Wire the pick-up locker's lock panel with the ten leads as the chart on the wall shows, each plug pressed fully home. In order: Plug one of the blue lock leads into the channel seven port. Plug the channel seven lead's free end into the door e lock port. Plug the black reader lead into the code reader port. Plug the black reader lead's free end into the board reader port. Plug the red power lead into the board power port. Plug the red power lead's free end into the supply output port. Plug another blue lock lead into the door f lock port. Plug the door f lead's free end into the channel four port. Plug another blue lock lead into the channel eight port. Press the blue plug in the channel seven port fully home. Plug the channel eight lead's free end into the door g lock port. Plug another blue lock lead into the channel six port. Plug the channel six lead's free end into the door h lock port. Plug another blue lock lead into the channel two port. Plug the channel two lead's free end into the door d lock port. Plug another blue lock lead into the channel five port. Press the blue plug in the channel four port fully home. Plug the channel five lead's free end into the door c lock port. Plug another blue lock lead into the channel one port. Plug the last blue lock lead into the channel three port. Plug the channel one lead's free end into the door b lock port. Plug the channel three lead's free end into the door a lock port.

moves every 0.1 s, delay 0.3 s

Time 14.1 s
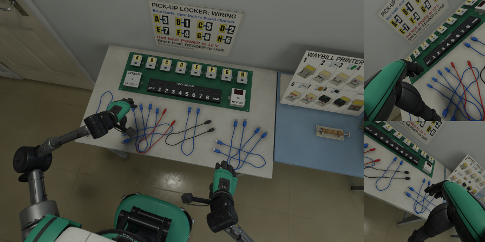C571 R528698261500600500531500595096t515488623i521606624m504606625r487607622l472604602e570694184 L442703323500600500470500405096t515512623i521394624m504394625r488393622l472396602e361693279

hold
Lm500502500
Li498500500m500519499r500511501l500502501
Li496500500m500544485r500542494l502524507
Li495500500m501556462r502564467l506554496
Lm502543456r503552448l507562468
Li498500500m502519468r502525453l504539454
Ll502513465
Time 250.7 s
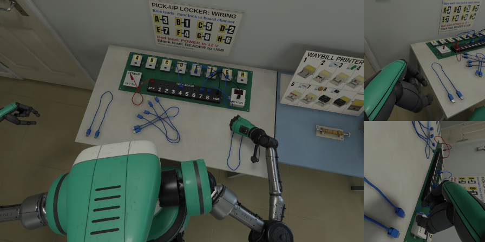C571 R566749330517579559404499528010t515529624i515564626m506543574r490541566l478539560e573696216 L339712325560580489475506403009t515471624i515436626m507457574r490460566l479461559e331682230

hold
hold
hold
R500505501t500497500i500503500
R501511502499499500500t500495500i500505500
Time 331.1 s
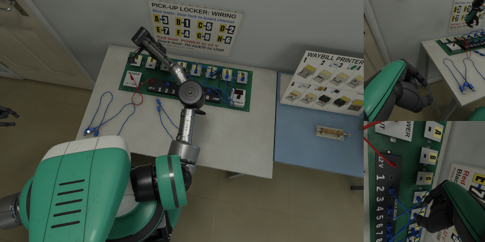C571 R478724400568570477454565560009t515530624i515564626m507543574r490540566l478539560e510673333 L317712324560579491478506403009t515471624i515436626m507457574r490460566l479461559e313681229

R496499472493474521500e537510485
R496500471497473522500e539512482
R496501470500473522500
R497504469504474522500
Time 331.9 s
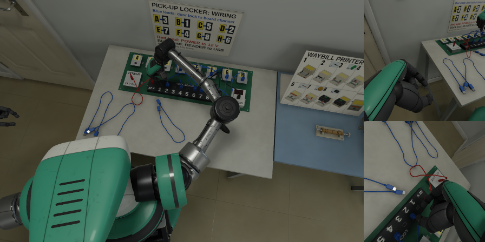C571 R472725377525596509403525495009t515530624i515564626m507543574r490540566l479539560e541681318 L317712324560579491478506403009t515471624i515436626m507457574r490460566l479461559e313681229

R497527473519481517500
R498534478520483515500
R499538484519485513500
R499538491516489510500
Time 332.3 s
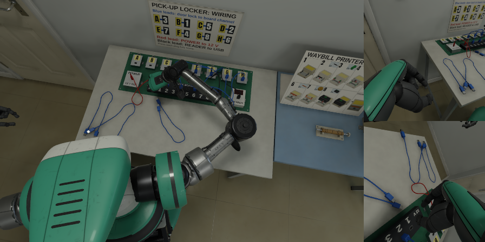C571 R470731366492593535405504468009t515530624i515564626m507543574r490540566l479539560e555688302 L317712324560579491478506403009t515471624i515436626m507457574r490460566l479461559e313681229

R498536496513492507500
R496530501
R496524505503498501500
R497513504
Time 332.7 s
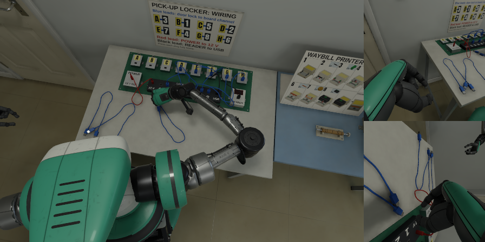C571 R468744362473582551411500454009t515530624i515564626m507543574r490540566l479539560e559690294 L317712324560580491478506403009t515471624i515436626m507457574r490460566l479461559e313681229

R499505501
hold
hold
R500505501t500495500i500505500e499497503
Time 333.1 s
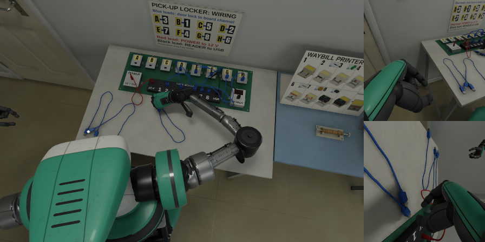C571 R467752363470579554413500451009t515530624i515564626m507543574r490540566l479539560e559693295 L317712324560580491478506403009t515471624i515436626m507457574r490460566l479461559e313681229

R500511503499500500500e497500506
R500516504499499499500
R500519503498499499500
R499519504499499500500
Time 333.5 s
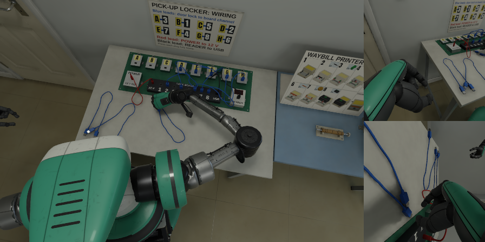C571 R467754363470579554413500451012t515528624i515566626m507543574r490540566l479539560e559693295 L317712324560580491478506403009t515471624i515436626m507457574r490460566l479461559e313681229

R498516504
R498513504
R499509503
R499505501
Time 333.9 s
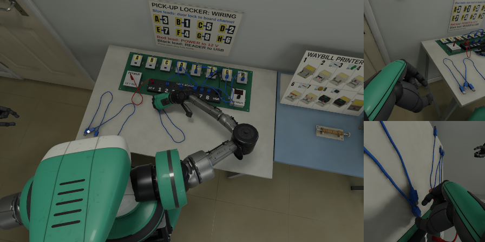C571 R466762365470580552413499450016t515525624i515569626m507543574r490540566l479539560e556696299 L317712324560580491478506403009t515471624i515436626m507457574r490460566l479461559e313681229

R500503500
R500503500499500499500
Ri500501500
hold
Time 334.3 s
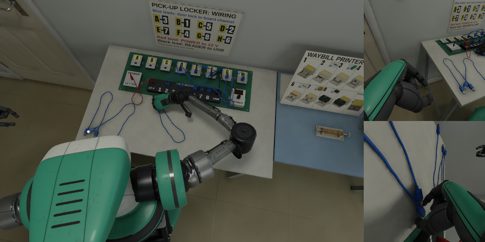C571 R466764366470580552413500450016t515524624i515568626m507543574r490540566l479539560e556697300 L317712324560580491478506403009t515471624i515436626m507457574r490460566l479461559e313681229

Rt501504500i500497500
Rt500505500i500495500
Rt501506500
Rt501505500i501494500
Rt501505500i501493500
Rt501505500i501492500
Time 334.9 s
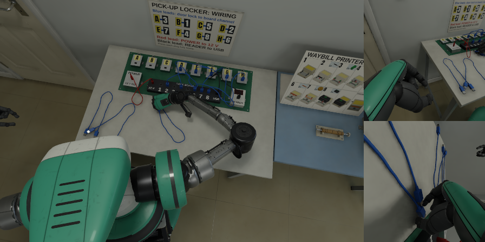C571 R466764366470580552413500450013t514527624i515567626m507543574r490540566l479539560e555697300 L317712324560580491478506403009t515471624i515436626m507457574r490460566l479461559e313681229

Rt500505500i501491499
Rt500505500i501489499
Rt500505500i502489499
Rt501505498i502490497
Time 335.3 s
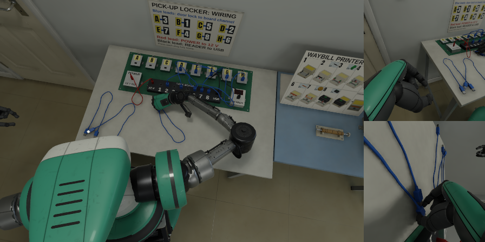C571 R466764365470580551413499450006t515533625i515564627m507543574r490540566l479539560e555697300 L317712323560580491478506403009t515471624i515436626m507457574r490460566l479461559e313681229

Rt502515495i504481493m500500498r500500498l500501498
Rt503523490i505472487m500500497r500500497l501500497
Rt503525489i506470486m500500497l501501497
Rt503525489i505469486m500500497r500500497l501501497
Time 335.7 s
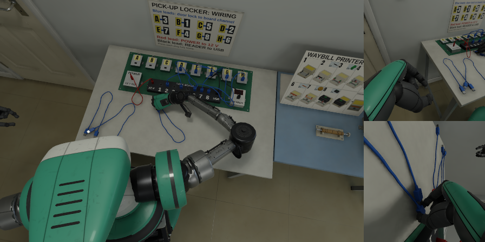C571 R465764365469580551413499450003t515534625i515562627m507543574r490540566l478539560e555697300 L317712323560580491478506403009t515471624i515436626m507457574r490460566l479461559e313681229

R503504501t503524490m500500497r500500497
Ri506470487m500500497l500500498
Rm500500497r500500497l500500498
R502501501
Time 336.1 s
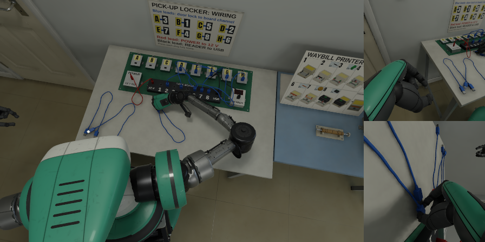C571 R465764366469580552413499450001t515536624i515561627m507544570r490540562l479540556e555697300 L317712324560580491478506403009t515471624i515436626m507457574r490460566l479461559e313681229

R502491501m500500497r500501497l500501498
R502479500501499499500
R504467499503496496500t502522492i505474489m500500497r500501498l500501498
R506461499505493492500t501514495i503481493m500500497r500501498l500501498
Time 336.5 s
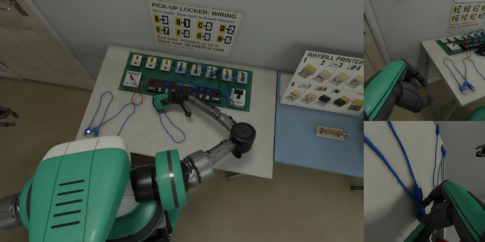C571 R466764366470580551413499450001t515536624i515560627m507544567r490540559l479540554e556696300 L317712324560580491478506403009t515471624i515436626m507457574r490460566l479461559e313681229

R509460499507488488500t501513496i503483494m500501498
R512461500508485484500t502516495i504480493r499501499
R513464500509483481500t502519493i504478491m500501499r499501499
R514466500510482479500t503522491i504476490e495486509
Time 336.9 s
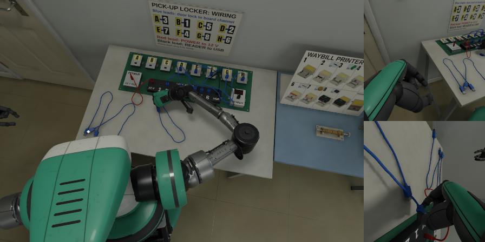C571 R468750366472580554417509444002t515535624i515560627m507544564r490542557l478542551e557692298 L317712324560580491478506403009t515471624i515436626m507457574r490460566l479461559e313681229

R516470499509481478500t503525490i503474489
R519473499508481478500t503527489i505472488r500501500
R522479499508481477500
R524482499508481476500
